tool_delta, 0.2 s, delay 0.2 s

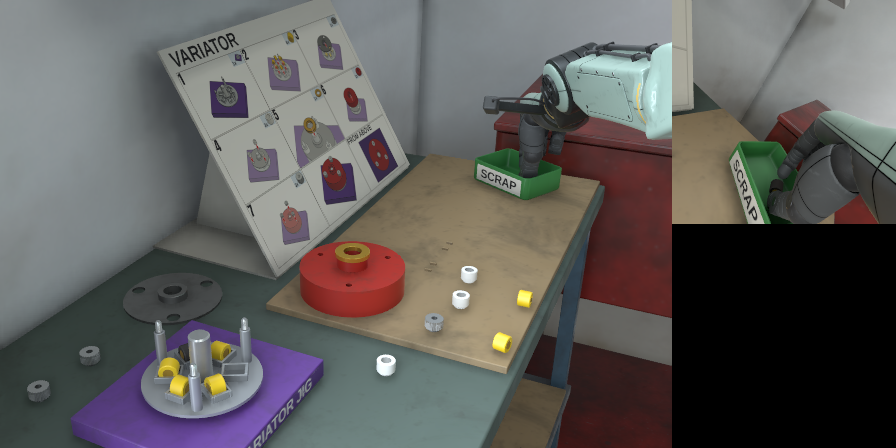R 287 439 1111, -2 96 27, 17 -27 95, 9, tips 19 36 149, 21 76 150, 8 52 89, -13 49 79. Camera 1278, 0 43 90, 100 0 0

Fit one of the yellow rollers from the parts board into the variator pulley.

R501506479500500500501t500500500i500501500m499500501r500500500
